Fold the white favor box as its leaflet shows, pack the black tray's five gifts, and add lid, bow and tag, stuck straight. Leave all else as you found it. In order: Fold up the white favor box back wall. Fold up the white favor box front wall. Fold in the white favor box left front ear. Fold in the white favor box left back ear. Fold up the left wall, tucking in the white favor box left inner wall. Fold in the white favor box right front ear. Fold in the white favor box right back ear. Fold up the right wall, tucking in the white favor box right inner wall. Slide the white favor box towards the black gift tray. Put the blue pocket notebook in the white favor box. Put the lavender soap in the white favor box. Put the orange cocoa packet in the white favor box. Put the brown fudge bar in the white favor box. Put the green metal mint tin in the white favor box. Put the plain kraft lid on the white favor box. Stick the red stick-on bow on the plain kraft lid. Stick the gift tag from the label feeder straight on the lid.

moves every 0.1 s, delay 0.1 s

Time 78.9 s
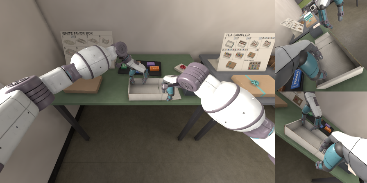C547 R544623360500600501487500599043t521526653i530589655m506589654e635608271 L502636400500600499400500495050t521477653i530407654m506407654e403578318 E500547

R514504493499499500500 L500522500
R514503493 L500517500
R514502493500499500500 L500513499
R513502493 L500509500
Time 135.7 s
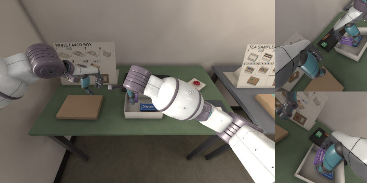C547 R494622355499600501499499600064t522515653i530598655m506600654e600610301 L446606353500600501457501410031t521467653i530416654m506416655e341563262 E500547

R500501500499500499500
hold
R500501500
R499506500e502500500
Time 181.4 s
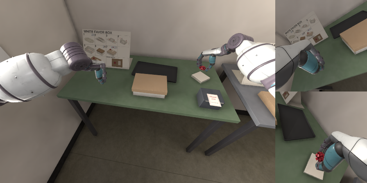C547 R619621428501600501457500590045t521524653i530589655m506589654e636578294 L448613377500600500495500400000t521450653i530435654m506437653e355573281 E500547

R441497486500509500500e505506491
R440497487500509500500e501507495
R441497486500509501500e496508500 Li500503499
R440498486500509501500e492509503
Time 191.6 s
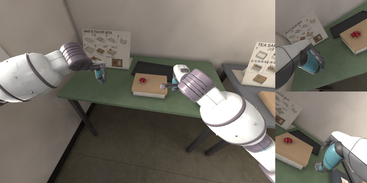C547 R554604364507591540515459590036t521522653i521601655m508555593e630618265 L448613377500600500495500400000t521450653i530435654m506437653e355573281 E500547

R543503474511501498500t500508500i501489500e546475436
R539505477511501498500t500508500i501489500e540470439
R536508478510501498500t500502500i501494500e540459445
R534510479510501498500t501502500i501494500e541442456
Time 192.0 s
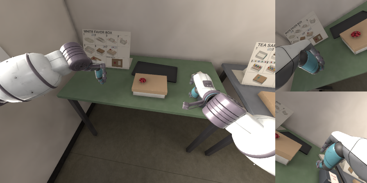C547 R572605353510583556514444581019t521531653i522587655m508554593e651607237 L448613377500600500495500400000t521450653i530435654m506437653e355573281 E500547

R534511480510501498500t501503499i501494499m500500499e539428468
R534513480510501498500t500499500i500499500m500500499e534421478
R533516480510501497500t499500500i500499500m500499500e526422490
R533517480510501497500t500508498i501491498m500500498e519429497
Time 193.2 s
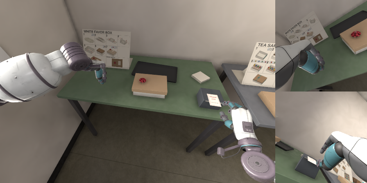C547 R609619332516555582511416554015t521533653i523583655m508554593e674545222 L448613377500600500495500400000t521450653i530435654m506437653e355573281 E500547

R500500501500500500500
hold
R501502501
R501506503500501500500
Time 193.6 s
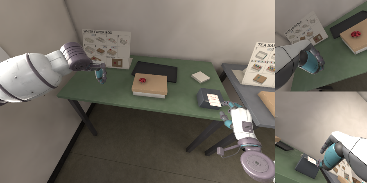C547 R609620333516555582511416554015t521533653i523583655m508554593e674545222 L448613377500600500495500400000t521450653i530435654m506437653e355573281 E500547

R501513507
R502522512500502500500
R503527517500502500500
R504523520
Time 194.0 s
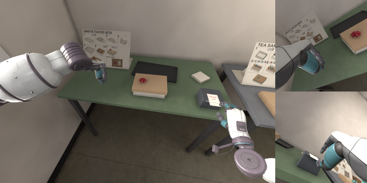C547 R610627337518555582512416554015t521533653i523583655m508554593e673555219 L448613377500600500495500400000t521450653i530435654m506437653e355573281 E500547

R504515522501501500500
R505507523
R505503522t500502500i500498500
R504501515t500505500i500496500
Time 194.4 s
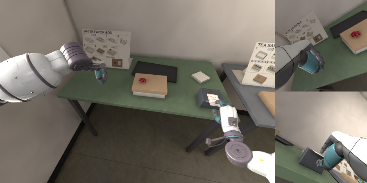C547 R611632347519554582512416552015t521533653i523583655m508554593e670571217 L448613377500600500495500400000t521450653i530435654m506437653e355573281 E500547

R502500508i500495500
R501499503t500504500i501495500
Rt500503500i501495500
Rt500503500i501495500
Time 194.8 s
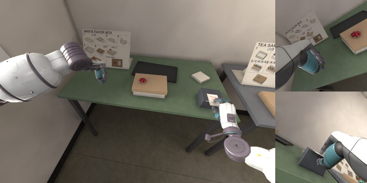C547 R612633350519554582512416553007t522538653i524577655m508554593e669574217 L448613377500600500495500400000t521450653i530435654m506437653e355573281 E500547

Rt500503500i500495500
Rt500503500i500501500
Rt500504500
Rt500504500
Rt500504500
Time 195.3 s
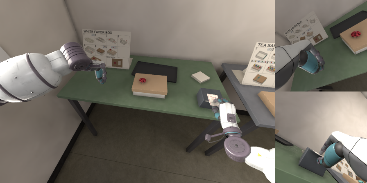C547 R612632350519554582512416553002t522542653i524576655m508554593e669574217 L448613377500600500495500400000t521450653i530435654m506437653e355573281 E500547

Rt500504500
Rt500504500
hold
Rt500503500
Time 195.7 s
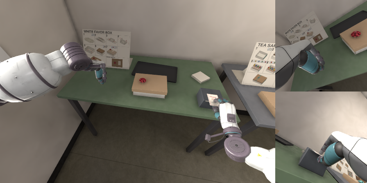C547 R612632350519554582512416553000t522547653i524576655m508554593e669574217 L448613377500600500495500400000t521450653i530435654m506437653e355573281 E500547

Rt499503500
Rt500501499i500496499m500500499
Rt500504498i501493498m500500496
hold
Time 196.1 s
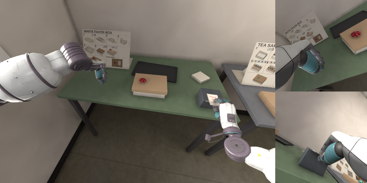C547 R612632350519554582512416553000t522550653i524576655m508554593e669574217 L448613377500600500495500400000t521450653i530435654m506437653e355573281 E500547

R500501500t500502500m500500496
Rt500501500m500500496e499505495
Rt500502499i500494498m500500496e497511489
Rt501504498i501493498m500500496e495515485
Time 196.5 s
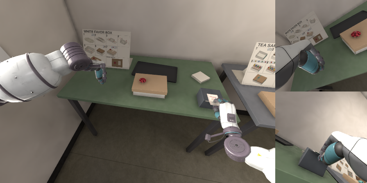C547 R612632350519554582512416552000t522552652i524574654m508555588e669574216 L448613377500600500495500400000t521450653i530435654m506437653e355573281 E500547

Ri501492498m500500496e494516483
Rt500503499m500500496e492519482
R500502499m500500496e491520481
Rm500500497e490522479
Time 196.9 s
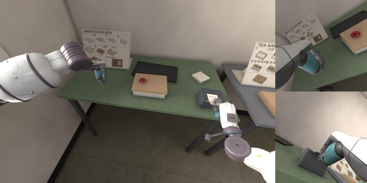C547 R612632350519554582512416552000t522554651i524573654m509555583e667582210 L448613377500600500495500400000t521450653i530435654m506437653e355573281 E500547

Rm500501497e490520481
R501502499
hold
hold
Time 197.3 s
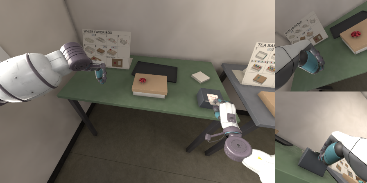C547 R612632350519554582512416552000t522554651i524573654m509556579e663589203 L448613377500600500495500400000t521450653i530435654m506437653e355573281 E500547

R500501499
R500499499
R500495499
R500491499
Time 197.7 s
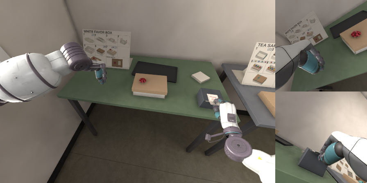C547 R612632350519554582512416552000t522554651i524573654m509556579e663588203 L448613377500600500495500400000t521450653i530435654m506437653e355573281 E500547

R500488500t499504499
R500487501i501496499
R501487503
R502486504t500504499i501495499
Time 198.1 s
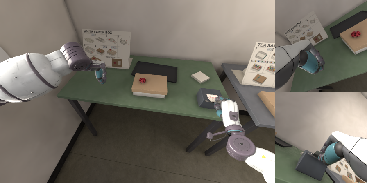C547 R612627350519554582512416552000t522554652i525570654m509556579e665585204 L448613377500600500495500400000t521450653i530435654m506437653e355573281 E500547

R500484500
R498482494t500505498
R497482486e510472501
R495486478
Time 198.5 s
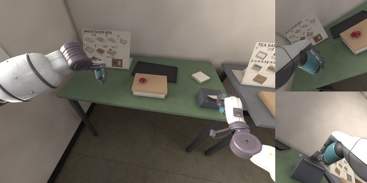C547 R612620350519554582512416553000t522554652i525570654m509556579e667579205 L448613377500600500495500400000t521450653i530435654m506437653e355573281 E500547

R494490473
R493494471e502486484
R494497476e497501477
R497498483e494509476
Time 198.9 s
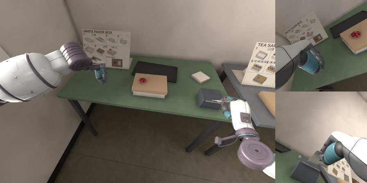C547 R610615339518554582512416553000t522554651i525570654m509556579e670567202 L448613377500600500495500400000t521450653i530435654m506437653e355573281 E500547

R499499492e496507485
hold
hold
hold
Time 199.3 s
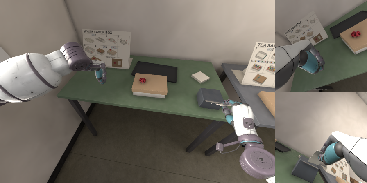C547 R609615335519554582512416553000t522554651i525570654m509556579e669570196 L448613377500600500495500400000t521450653i530435654m506437653e355573281 E500547

R494500505 L507499503500504500500
R487499510 L514498505500508500500
R483499515500501501500e492531510 L518499508500510500500
R481500517e484546502 L520499509500511500500
